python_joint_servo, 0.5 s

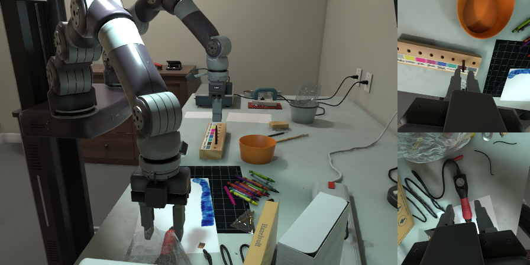R joints 47 53 2 77 0 49 44, 407 -554 74, 0 0 -100, -100 1 0, 45. L joints -28 33 14 84 0 49 29, 462 -25 132, 0 1 -100, 1 -100 -1, 16. Torso joints 620. Base. Camera 539 -1031 442, -13 93 -34, 99 13 -1
right.servo_j([0.813, 0.928, 0.027, 1.338, 0.005, 0.849, 0.761])
right.gripper.move(0.045)
left.servo_j([-0.490, 0.581, 0.247, 1.462, -0.005, 0.856, 0.500])
left.gripper.move(0.016)
torso.move(0.620)
base.move(0.000, 0.000, 0.000)

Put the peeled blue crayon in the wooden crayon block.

right.servo_j([0.713, 0.686, 0.154, 1.680, 0.005, 0.622, 0.611])
right.gripper.move(0.050)
left.servo_j([-0.490, 0.582, 0.246, 1.461, -0.006, 0.856, 0.501])
